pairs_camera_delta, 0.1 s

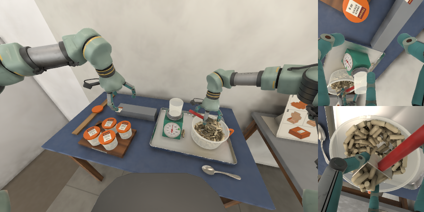R 260 87 595, -2 87 49, 55 -40 73, 89, tips 0 -11 147, 68 41 144, -54 42 145. L -178 -34 503, 5 57 82, -73 -54 42, 96, tips 0 56 147, 49 -28 147, -48 -28 147. Base. Head 0 40. Camera 1368, 0 -76 -65

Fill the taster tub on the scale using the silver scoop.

R: position x=-4 y=-23 z=-2 rotation rx=-6.8 ry=+15.7 rz=+6.9 grip=-15 thumb thumb_x=+0 thumb_y=+22 thumb_z=-14 index index_x=-2 index_y=-10 index_z=+2 middle middle_x=+5 middle_y=-21 middle_z=+2 | L: position x=-2 y=+0 z=+1 grip=+1 thumb thumb_x=+0 thumb_y=+0 thumb_z=+0 index index_x=+0 index_y=+0 index_z=+0 middle middle_x=+0 middle_y=+0 middle_z=+0 | head pan=+0.1 tilt=+0.0
